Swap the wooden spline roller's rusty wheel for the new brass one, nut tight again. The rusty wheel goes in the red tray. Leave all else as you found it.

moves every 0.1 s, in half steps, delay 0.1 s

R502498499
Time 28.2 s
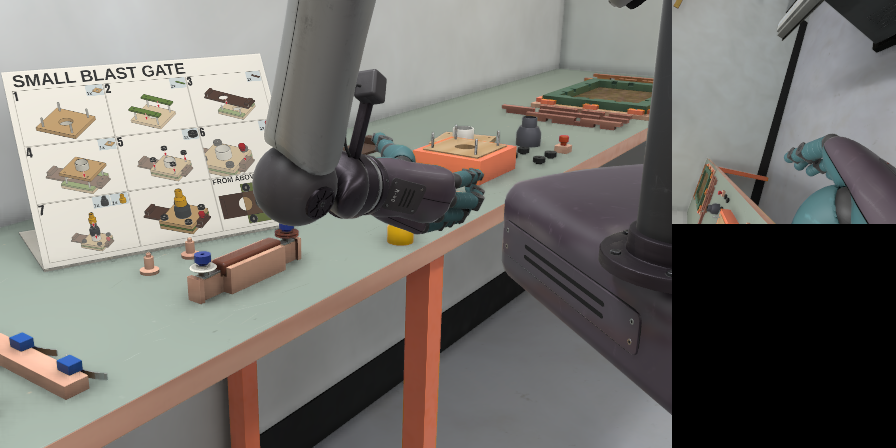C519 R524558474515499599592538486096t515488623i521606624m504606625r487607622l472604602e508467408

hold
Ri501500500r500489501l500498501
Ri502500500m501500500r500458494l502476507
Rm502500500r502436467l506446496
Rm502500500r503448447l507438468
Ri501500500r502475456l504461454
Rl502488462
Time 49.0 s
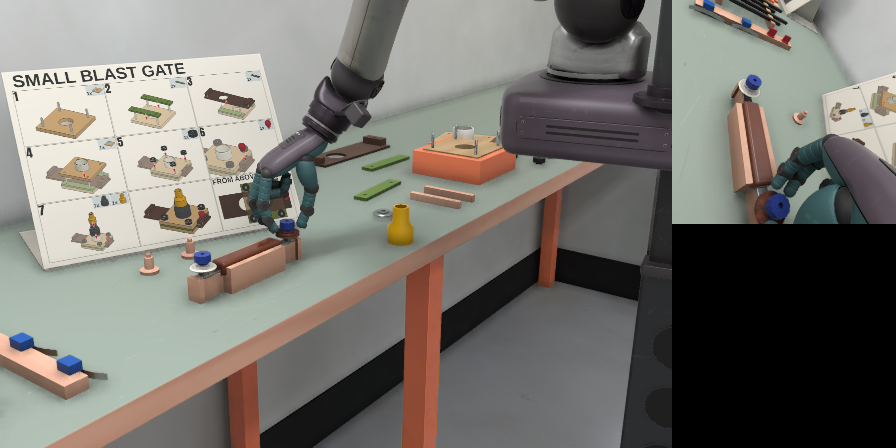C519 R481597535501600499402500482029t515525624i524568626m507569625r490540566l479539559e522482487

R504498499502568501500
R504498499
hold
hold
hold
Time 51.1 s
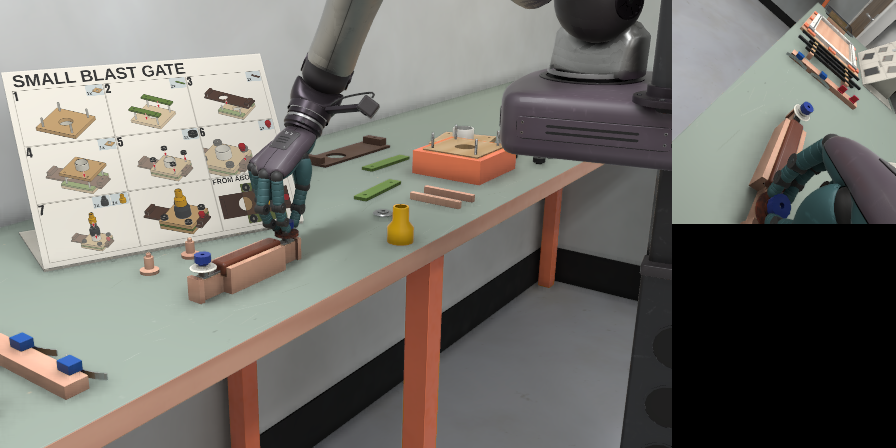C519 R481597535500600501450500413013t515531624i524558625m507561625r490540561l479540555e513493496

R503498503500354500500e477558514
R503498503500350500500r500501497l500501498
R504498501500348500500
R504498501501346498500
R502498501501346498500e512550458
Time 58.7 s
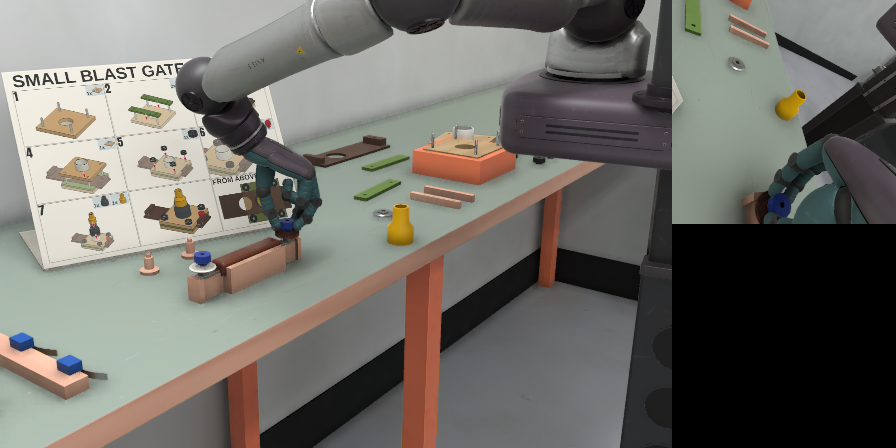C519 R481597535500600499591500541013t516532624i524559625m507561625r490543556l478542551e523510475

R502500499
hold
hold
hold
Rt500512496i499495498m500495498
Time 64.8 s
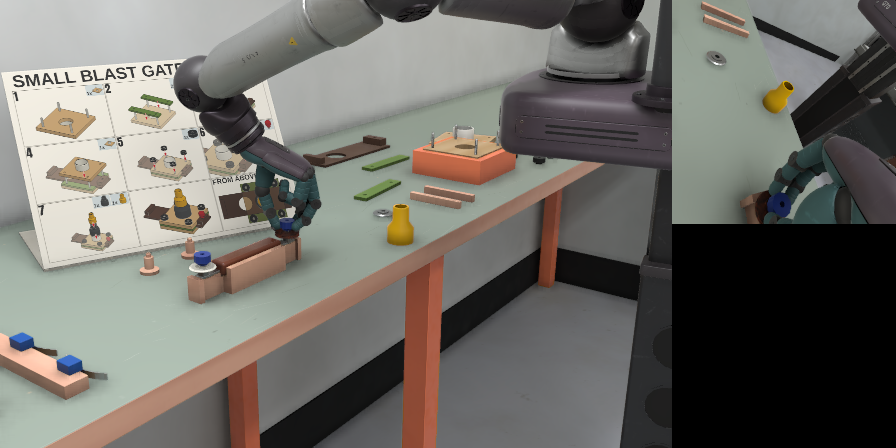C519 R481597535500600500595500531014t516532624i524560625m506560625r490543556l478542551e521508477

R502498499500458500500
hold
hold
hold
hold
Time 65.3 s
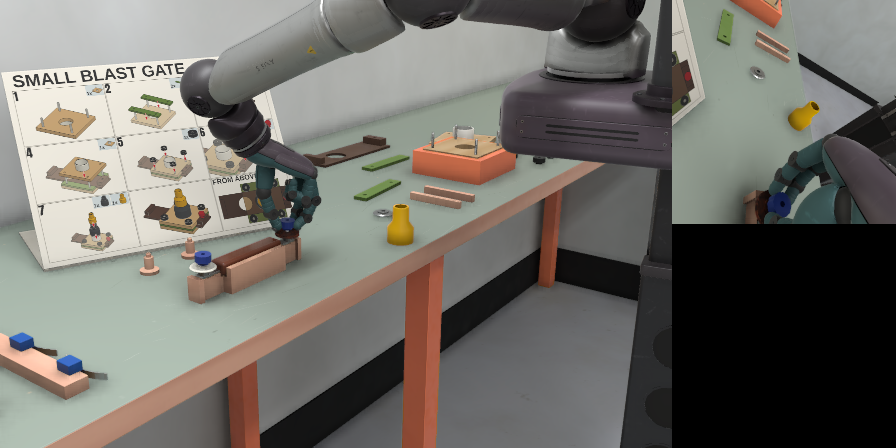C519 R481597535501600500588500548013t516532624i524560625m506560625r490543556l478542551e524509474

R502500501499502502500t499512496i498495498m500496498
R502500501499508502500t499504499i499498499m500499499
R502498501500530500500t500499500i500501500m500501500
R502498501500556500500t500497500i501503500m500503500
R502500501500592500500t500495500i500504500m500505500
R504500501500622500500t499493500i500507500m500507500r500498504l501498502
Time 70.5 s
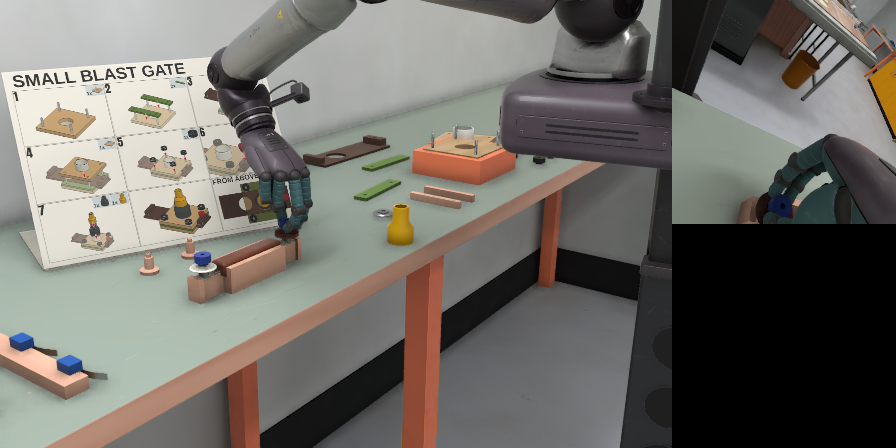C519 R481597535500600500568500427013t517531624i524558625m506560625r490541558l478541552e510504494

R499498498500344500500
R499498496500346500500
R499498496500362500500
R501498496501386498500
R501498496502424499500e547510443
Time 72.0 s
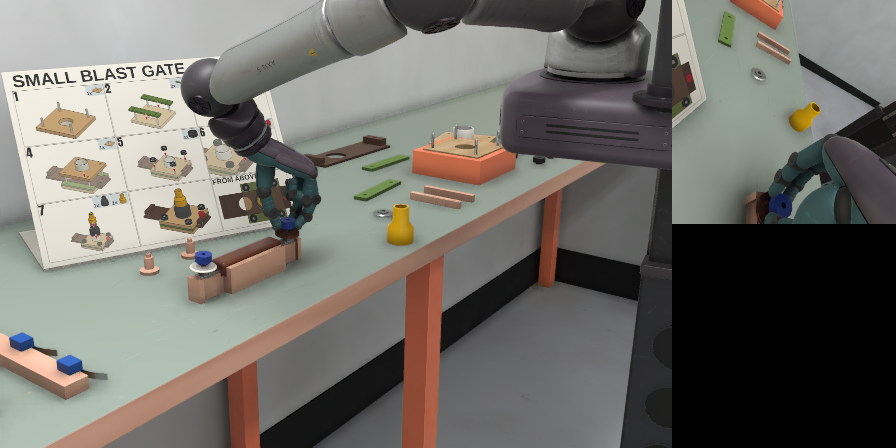C519 R481596535500600500588499547014t516531624i524559625m507562626r490543556l478542551e524510474

R502500499499592502500t500495500i500505500m500505500
R502500501499622502500t499493500i500509500m500507499r500499502l500499501
R502498501498644499500i499509500r500498506l501498505
R501498502498654499500t499498500i499505500m499502499r500499504l500499504
R502496501498658499500i500501500m499500500r500499503l500499503e457476579
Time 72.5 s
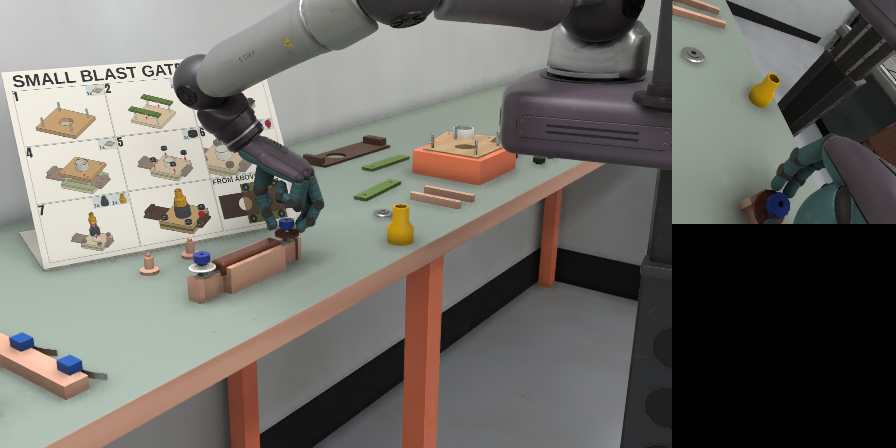C519 R481597535500600501598501482030t515524624i524569625m507569625r490541560l478540554e514508487

R502496501498658499500t500501500r500500502l500500502
R502498501498658499500
R502496501498658501500r500500502
R501498502498658501500r500500502l500500502e500450523
R501496502498654501500r500500502
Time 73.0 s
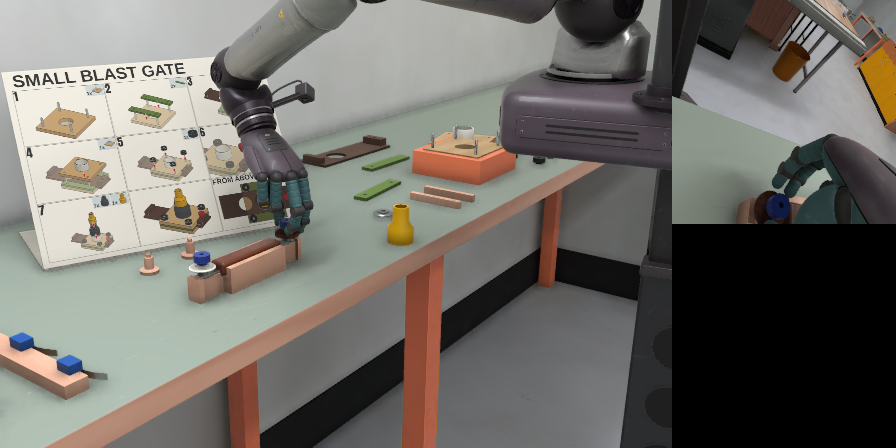C519 R481597535500600500535500406029t515525624i524569625m506569625r490541563l478540557e510500497

R502498501498650499500r500500502
R504498501500644500500l501500501e527446477
R504498501500638500500r500499501
R505498504500632500500r500499501e542452456
R503496503500628500500l500499501
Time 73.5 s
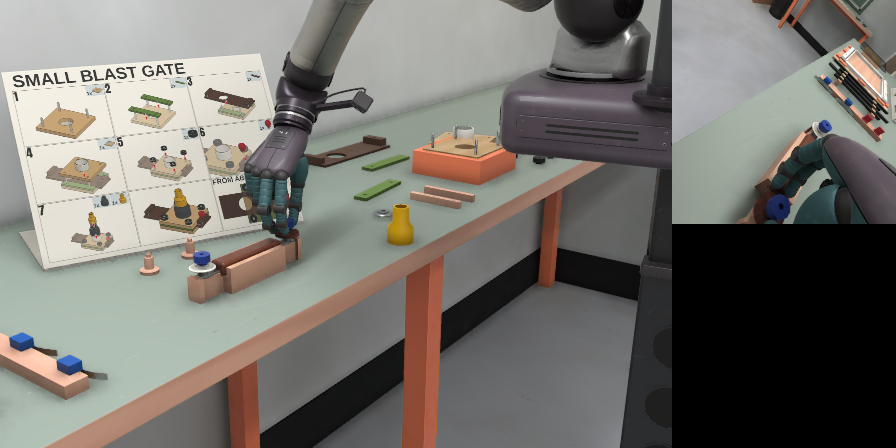C519 R480597535500600500450500413029t515525624i524569625m506569625r490541565l479540559e513492495

R505498504500624500500e554458442
R506498502500620500500
R506498502500616500500
R504498501500608500500e564466441
R504498501502596501500
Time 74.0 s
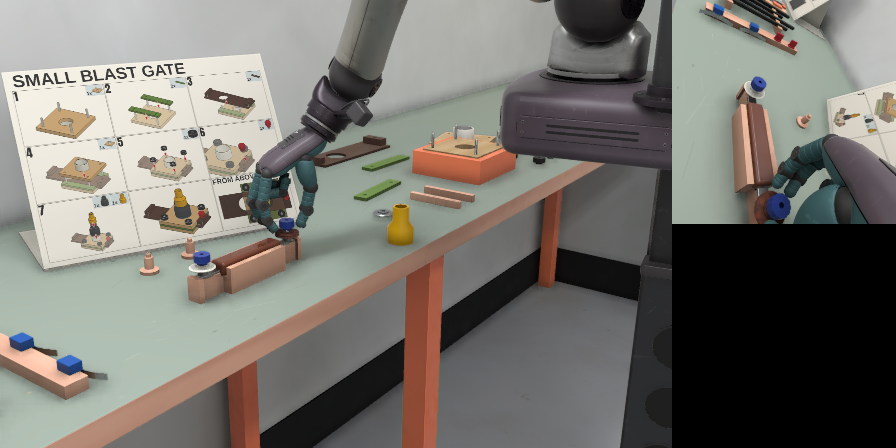C519 R481597535501600499401500484029t515525624i524569625m506569625r490540566l478539560e525481484

R504498499502566501500
R504498499502538501500
hold
hold
hold
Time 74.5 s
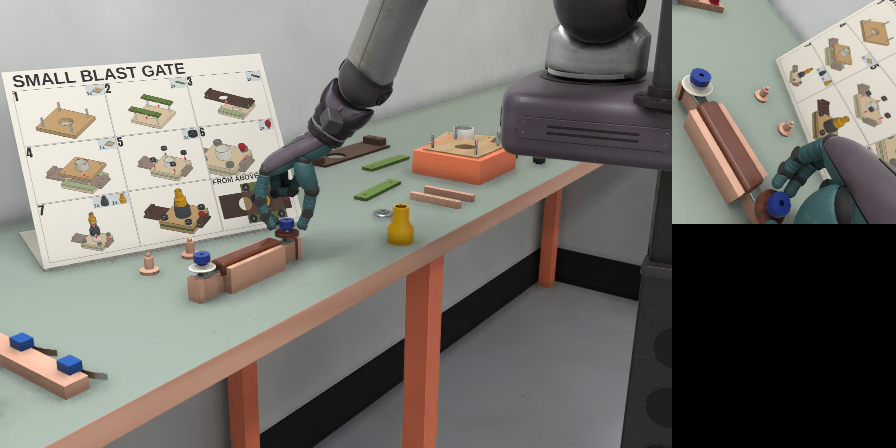C519 R481596535500600500402500521029t515525624i524569625m506569625r490540566l478539560e531479479

hold
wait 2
R500498500t500504500i500496500m500495500
hold
R500498500499496502500t500504500i500496500m500495500
R502498501499490502500t500504500i500496500m500495500
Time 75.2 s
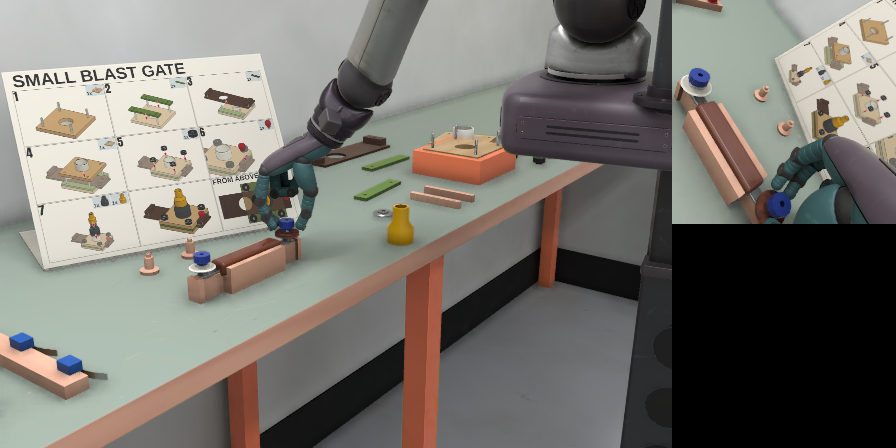C519 R481596535500600500402500521022t515528624i524565625m506565625r490540566l478539560e531479479

R502498501500468500500t500504500i500496500m500495500
R504500501500444500500t500504500i500496500m500495500
R502500501500418500500t500499500i500496500m500500499e452526538
R501500502500400500500i500496500
R503500503500390500500i500495500e437546553
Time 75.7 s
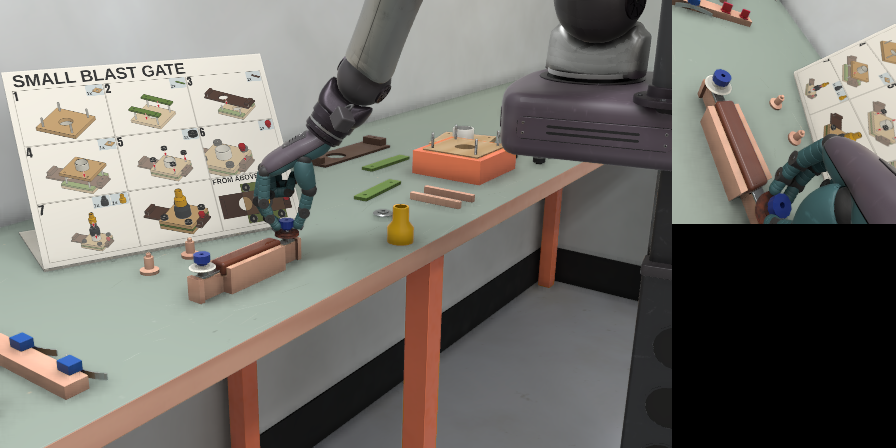C519 R481596535500600500400500498017t516530625i524561625m506561626r490540566l478539560e527481482

R506500502498384499500t500505499i499500500m500498500
R506498502498378499500t500512497i499498498m500495499r500501498l501501498
R506498502498374499500t501517495i498495497m500492497r500500497e449550554
R504498501498368499500t500517495i499494498l501500497
R504498501498364499500m500493497r500500497l501500497e463558535
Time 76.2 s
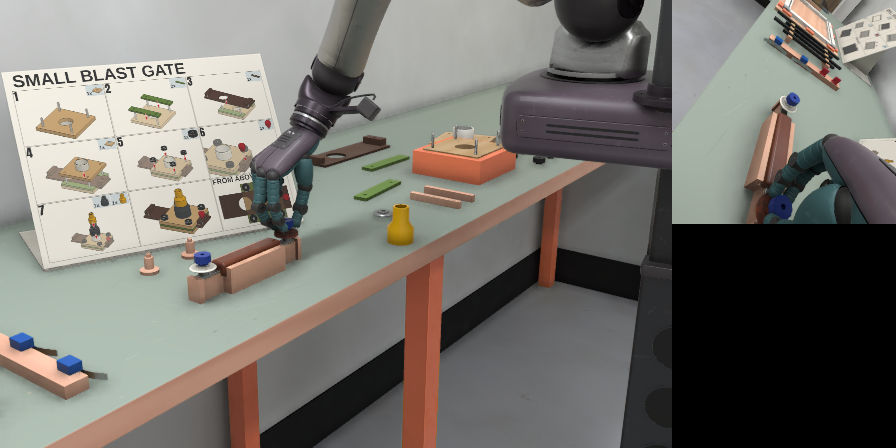C519 R481597535500600501435500424013t517531624i523558624m506560625r490540564l479540558e514491494

R502498501498356499500r500500497
R502498501498352499500r500500497l500500498
R502498501498346499500r500500497l500500498e485558502
R502498501500344500500
R500498500500342500500r500501497l500501498
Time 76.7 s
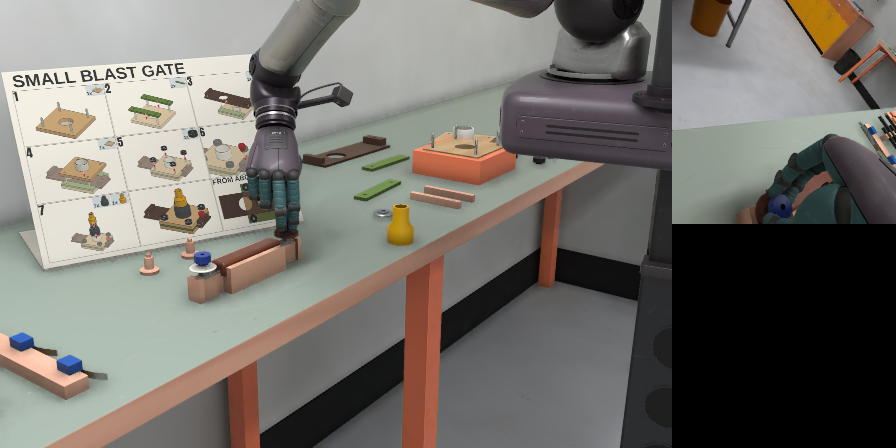C519 R481597535500600500524500403013t517531624i524557625m506560625r491540560l479539554e510501496

R500498500500340500500
R499498498500340500500e526548439
R499498498500340500500t498515495r499501499l500501498
R499498498500340500500
R499498496501344498500
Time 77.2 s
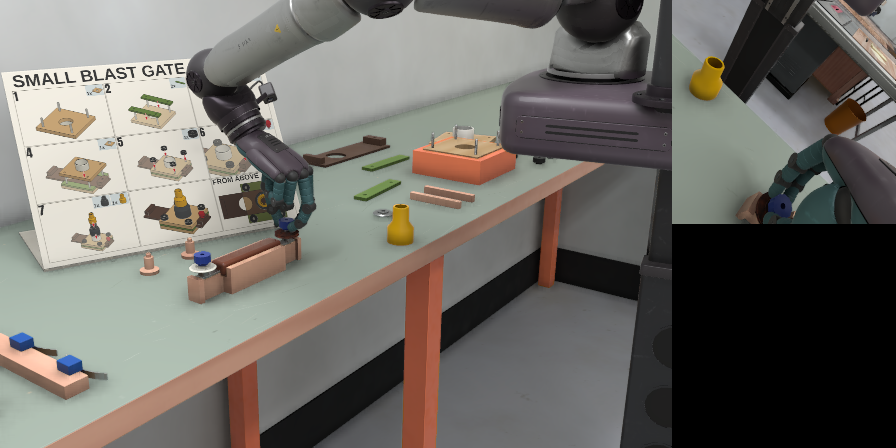C519 R481597535499600500592501461013t517531624i524558625m507560625r490541557l479541552e513508489

R499498496501360498500m499492497r500501499l500501499
R501498496501386498500
R501498496500422500500
hold
Rt497514496r500501500
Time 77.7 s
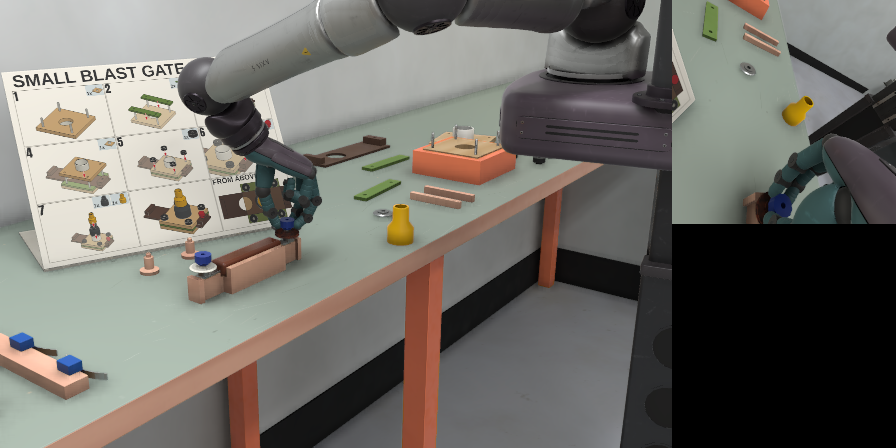C519 R481596535500600499588500547013t517532624i524558625m506561625r490542556l478542551e524510473

hold
hold
hold
R501500496499502502500t498510497i499496499m500493497
R501500496499508502500t499503499i500499499m500498499
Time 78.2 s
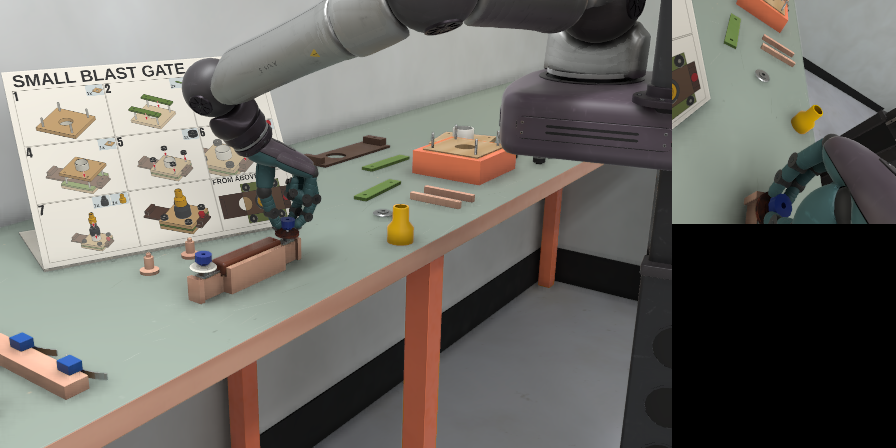C519 R481596535500600500586500551013t516532624i524558625m506561625r490543556l478542551e525510472

R501500496499528502500t500499500i500501500m500501500
R502500499500556500500t500497500i500503500m500503500
R502500499500594500500t500495500i500505500m500505500
R502500499500626500500t499493500i500509500m500507499r500498503l500498504
R502498501500648500500t499496500i499509500m500505500r500497504l500499503e437492590
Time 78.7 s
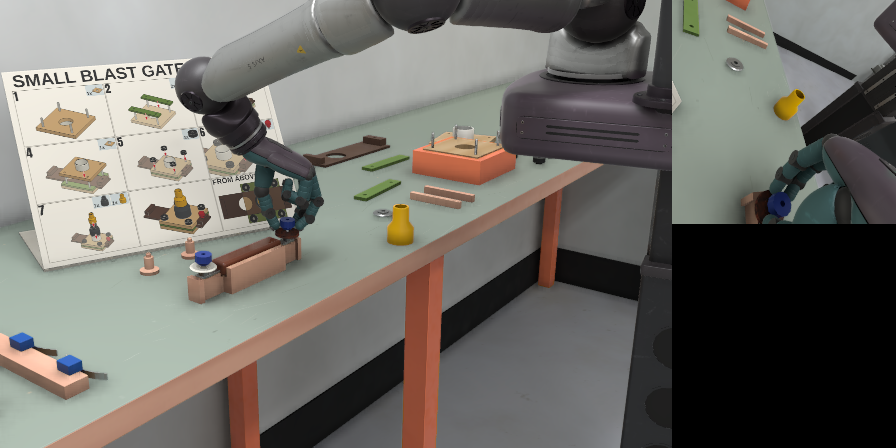C519 R481597535500600500599500514024t516527624i524564625m506567625r490542557l478541551e519510480

R501498502500658500500t499498500i500506500m500502500r500498506l501498506
R502496501498664499500t499500500i500501500l500499502
R502496501498666501500r500500503l500500502
R502496501498666501500r500500502l500500502
R502498501498664501500r500500502e492450535
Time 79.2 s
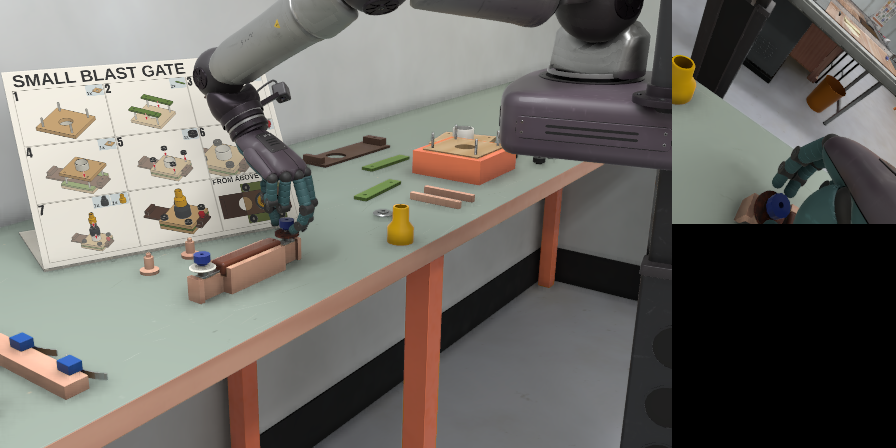C519 R481596535500600501561501421029t515525624i524569625m506569625r490540563l478540556e510504494

R502498501498662499500r500500502
R501498502498660499500r500500502l500500502
R501496502498654499500e520444487
R504498501500648500500
R504498501500642500500l501499501
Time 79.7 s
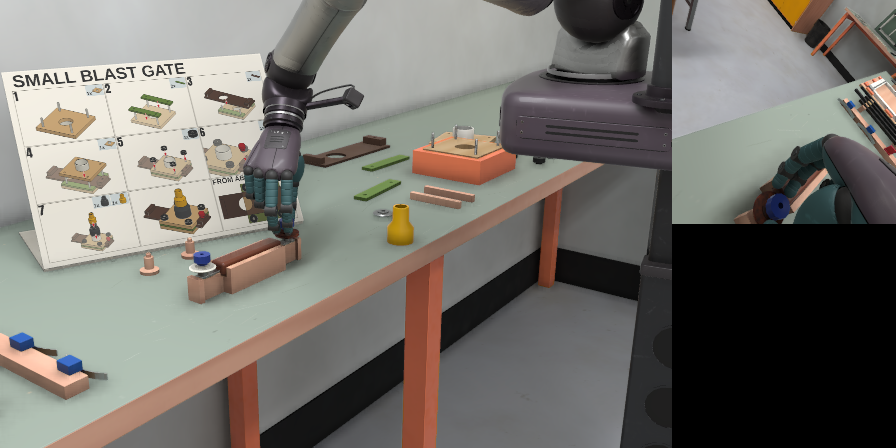C519 R480596535500600500463500407029t515525624i524569625m506569625r490540566l478540559e512494495

R504498501500636500500e545450452
R503496503499630502500
R505498504499626502500e557460437
R505498504500624500500
R506498502500622500500e571460433
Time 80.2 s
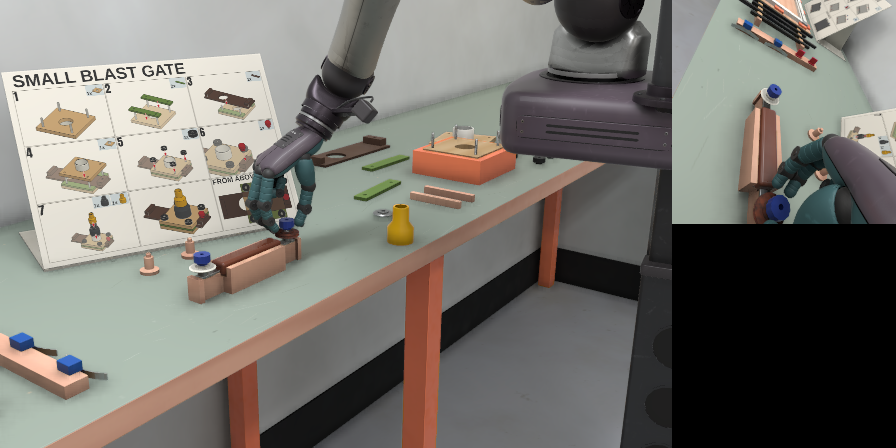C519 R480596535500600499408500461029t515525624i524569625m506569625r490540566l479539560e519486488

R504498501500612500500
R506498500502598501500
R504498499502568501500
hold
hold
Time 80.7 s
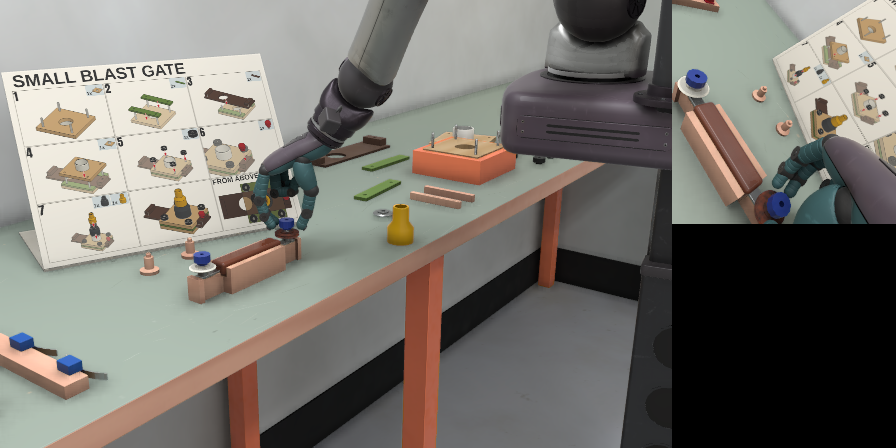C519 R481596535500600499403500525029t515525624i524569625m506569625r490540566l479539560e530479479

hold
hold
hold
Rt500505500i500496500m500495500
R502498501500498500500
R502500501500496500500i500496500m500495500
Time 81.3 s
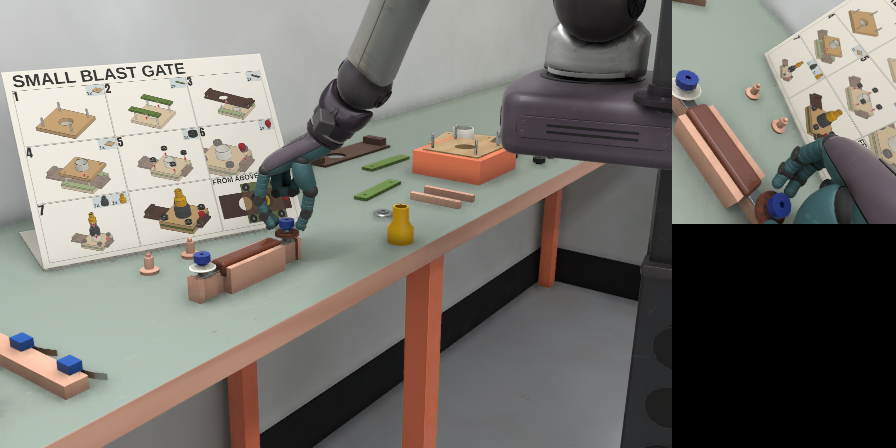C519 R481596535500600500404500529025t515527624i524567625m506566626r490540566l479539560e532478478

R502498501500490500500t500504500i500496500m500495500
R502500501500470500500t500504500i500496500m500495500e486516504
R504498501500446500500t500501500i500496500m500494500
R504500501500420500500t500499500i500496500m500500499
R504500501500404500500i500496500e444536545
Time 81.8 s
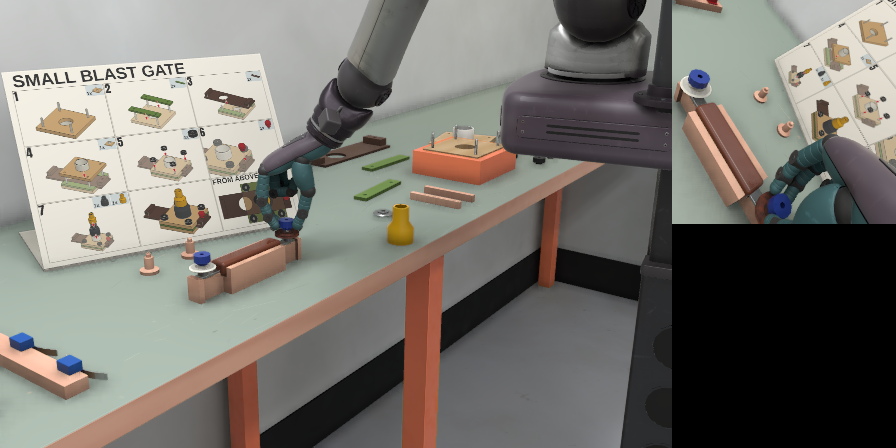C519 R481596535500600500401500517016t516530625i524562625m506561626r490540566l479539560e530480479

R504500501500394500500i500495500
R504498501498390499500i500497500e439544556
R504498501498386499500t500506498i499499499m500498499l500500499
R506498502498382499500t500512497i499498499m500495499r500500498l500500498e445548555
R505500504498378499500t501515496i499496498m500494498r500500497l501500497
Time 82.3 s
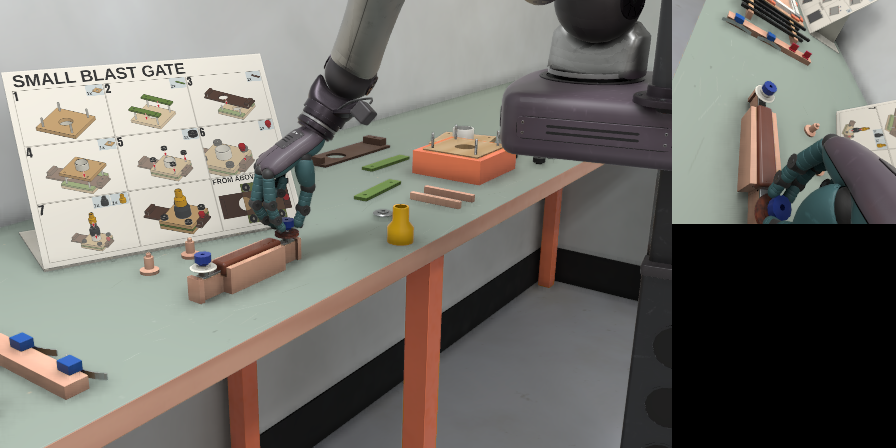C519 R480596535500600501416501445016t516529624i524558625m506561625r490540566l479539559e518488490

R503498503498374499500i499495498e457554544
R502498501498368499500t500512497r500500497l501501497
R502498501498364499500r500500497
R502498501498358499500l500500498e479554515
R502498501498354499500t499512497r500500497l500500498
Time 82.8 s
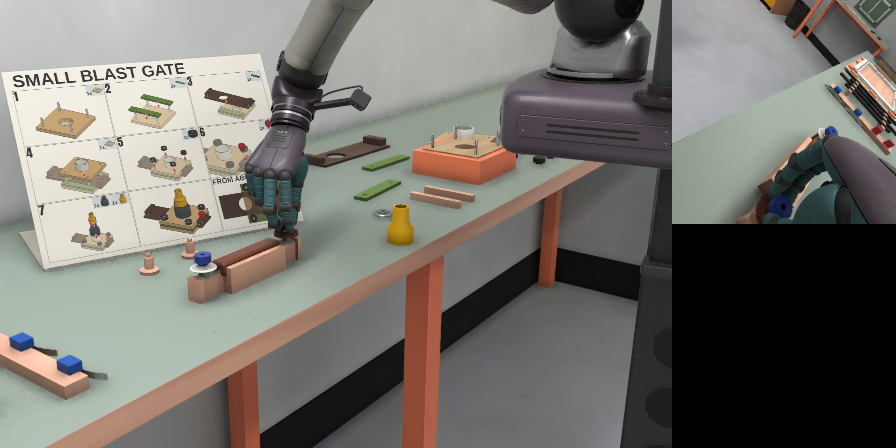C519 R481596535500600501476501403014t517531624i523558625m506560625r490540562l479540555e512496495

R500498500500350500500
R501498498500350500500r500501497l500501498e499532487
R499498498500348500500
R499498498498348499500
R499498498498348499500t498512496r499501499l500501499
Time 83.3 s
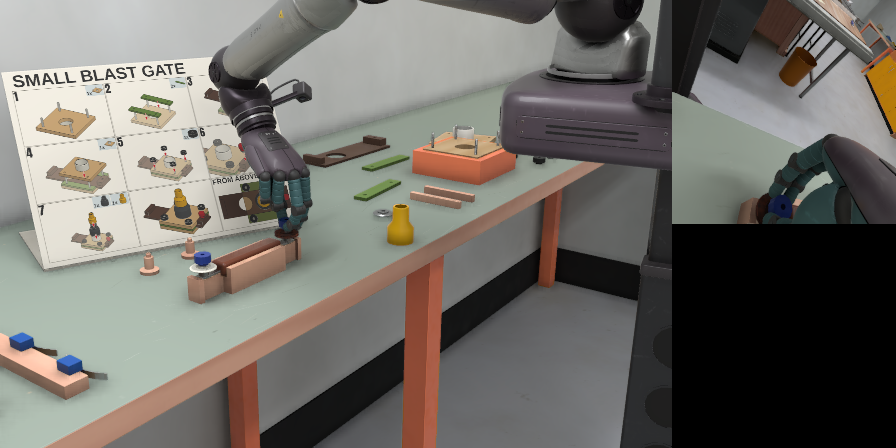C519 R481596535500600501566501425013t517531624i524558625m506560625r491541558l479540553e510504495

R499498496500352500500
R499498496500366500500
R500496494500388500500t497512497r500501499l500501499
R499492496500424500500
R499486496
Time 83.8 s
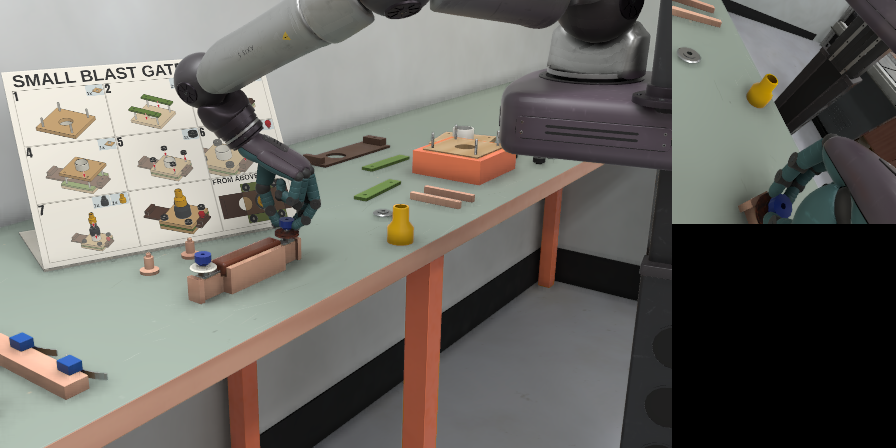C519 R481596535500600500599500512013t517531624i524559625m506561625r490542557l478542551e518507481

R501482496
R501480496
Rt500509497i499496499m500493497r500501499
Rt501508497
Rt501507498i500498499m500494497
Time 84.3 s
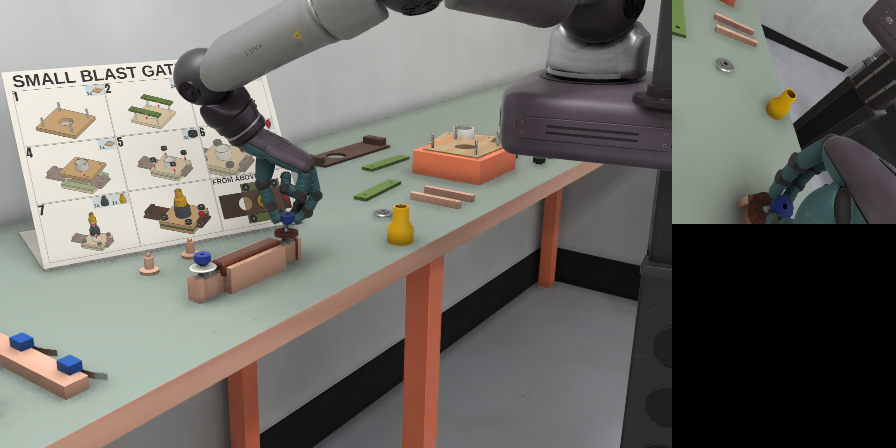C519 R481593535500600500597500524014t514532624i523558625m506562625r490543556l478542551e520505479

hold
hold
R499492504500512500500t501508498m500495498
R494488507500530500500
R486488513500562500500
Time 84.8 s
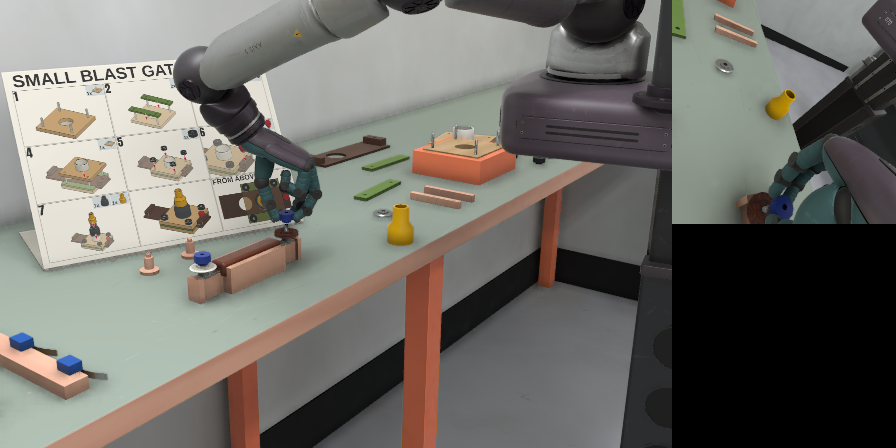C519 R481593535500600500598500522014t515531624i524558624m507561625r490543556l478542551e519505480

R481492517500592500500
R475496522500616500500
R473498523498630499500
R472498525498636499500t502510498i499497500m499494498
R470496525498638499500t502511497e466486586
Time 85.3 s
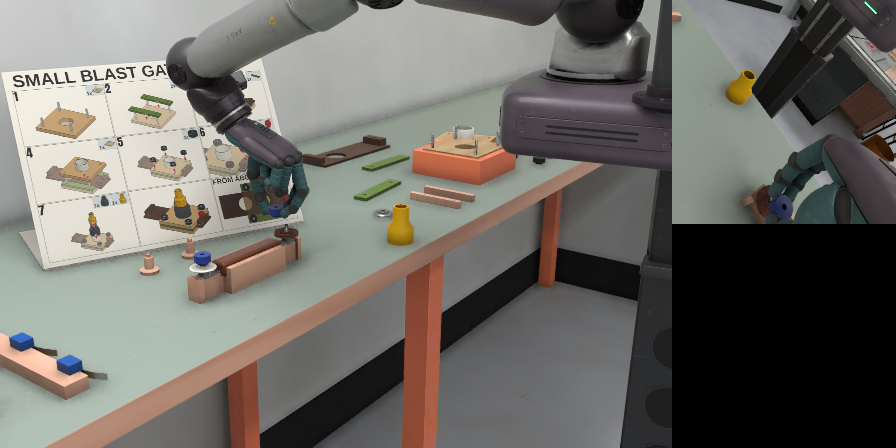C519 R476592538500600501591500459014t515531624i524558625m507561625r490543556l478542551e509504496

R470496525498638501500t502512497i499496499m499493497
R470496525498638501500t501511497
R470498525498638501500
R470500525499638502500t500511497
R475512522500638500500
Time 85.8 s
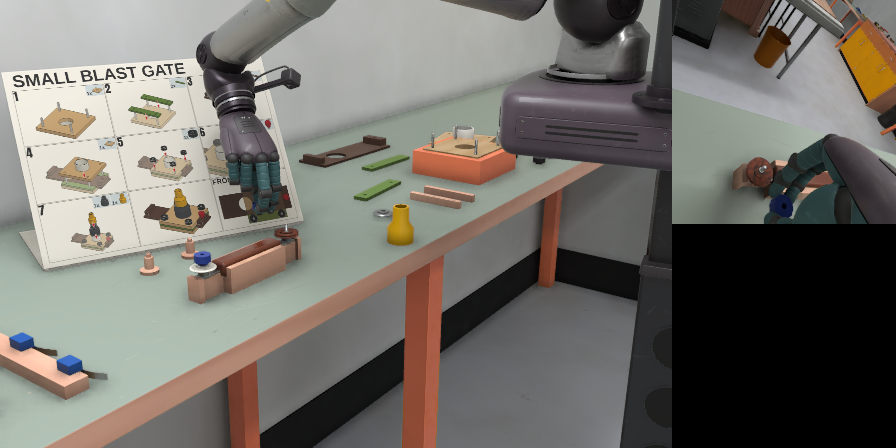C519 R470592543500600500525500403013t516532624i524558625m506561625r490543556l478542551e506499508

R480530519500638500500e508476494
R488554513498636499500e507492481
R495574509499628502500e508504471
R501578504499596502500e503518476
R505570504502562501500
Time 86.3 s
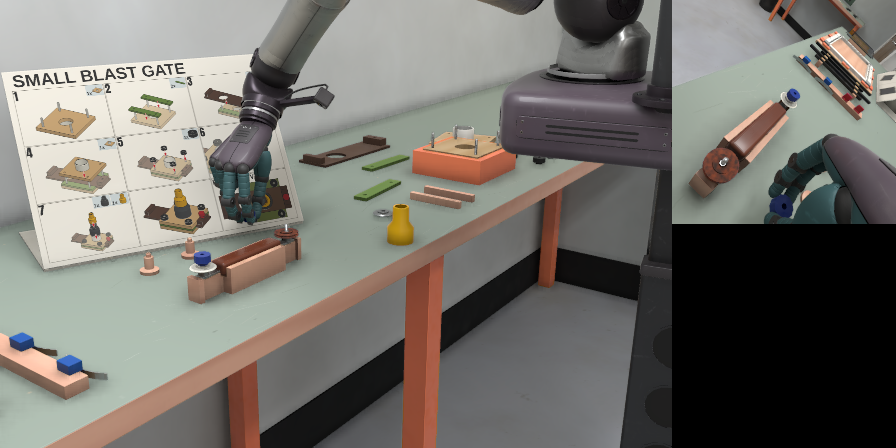C519 R466600545500600499441500419013t516532624i524558625m506561625r490543556l478542551e507497505

R506548502
Rt500509498i499497499m500494498
Rt499507498i500498499m500495498
hold
hold
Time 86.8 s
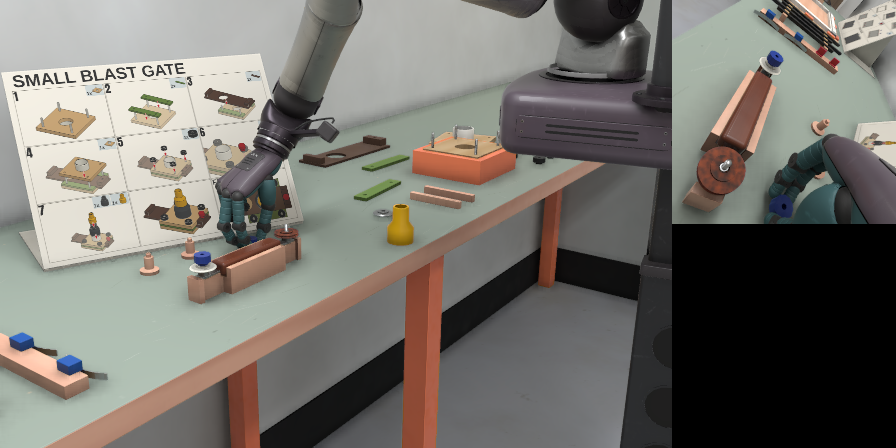C519 R466608545500600500426500432014t516531624i524558625m506561625r490543556l478542551e507499504

hold
R502500501
R502504501
R502508501
R502510501
R502510501
